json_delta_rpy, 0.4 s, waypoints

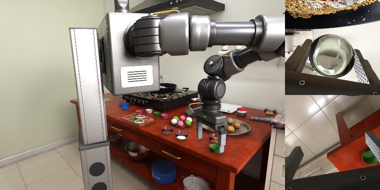R 301 -249 116, 0 0 -100, 0 100 0, 110. L 499 627 248, 86 -37 -36, 48 83 29, 70. Base. Camera -141 -766 451, 32 92 -21, 94 -33 -4

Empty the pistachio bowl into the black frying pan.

{"right": {"position": {"x": 0.0, "y": -0.3, "z": 0.0}}, "left": {"position": {"x": 5.7, "y": -4.2, "z": -0.2}, "rotation": {"roll": 6.5, "pitch": 7.0, "yaw": 0.4}, "grip": 0.60}}
